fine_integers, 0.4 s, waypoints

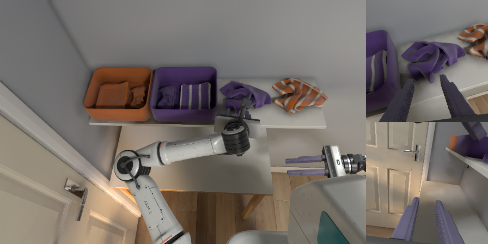R 405 -94 1030, 1 97 -24, 100 -1 0, 32. L 538 104 1179, 73 -12 -67, -15 -99 0, 53. Base. Camera 61 202 1923, 51 11 -86, 6 -99 -8
40456,-9420,102975,-13937,-13839,-10897,3216,53840,10382,117858,28039,-2170,12487,5275,0,0,0

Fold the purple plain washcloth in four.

40454,-9427,102980,-13934,-13839,-10898,3216,54453,10439,117819,28319,-3956,11518,5275,9,-1,-1
